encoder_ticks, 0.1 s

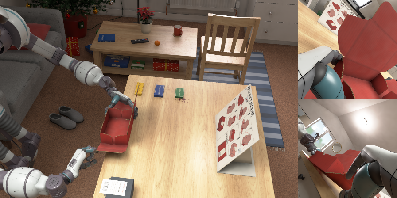R joints 22 21 10 100 113 -65 -95, 628 -225 819, 55 66 -52, 12 55 83, 18, tips 21 31 153, 23 83 154, 9 55 93. L joints 39 42 -32 100 98 -22 21, 696 101 815, 4 -96 -29, -100 -4 0, 119, tips 19 24 146, 31 -144 145, 7 -140 150. Torso joints 451. Base. Camera 1028 -1320 2161, -9 76 -64, 99 13 2
2299,2284,2163,3185,3330,1314,967,18,21,31,153,23,83,154,9,55,93,2486,2522,1688,3188,3166,1793,2284,119,19,24,146,31,-144,145,7,-140,150,451,0,0,2048

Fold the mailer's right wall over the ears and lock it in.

2352,2346,2103,3202,3298,1296,1090,19,22,30,154,22,87,155,9,54,94,2491,2520,1688,3181,3178,1773,2267,119,15,12,149,32,-136,149,5,-129,153,451,0,0,2048
